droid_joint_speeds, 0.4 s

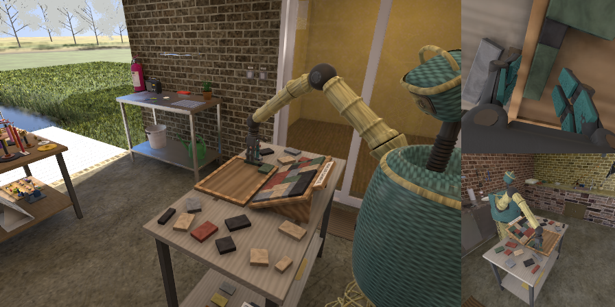R joints 132 15 -7 82 -6 -49 -13, 843 -444 59, 0 0 -100, -1 100 0, 59. Torso joints 566. Base. Camera 192 806 756, 49 -76 -43, -84 -54 -1

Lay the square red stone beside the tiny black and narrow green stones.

[0.21, 0.10, -0.13, 0.27, -0.06, 0.10, -0.06, 0.30, 0.000, 0.000, 0.000, 0.000]
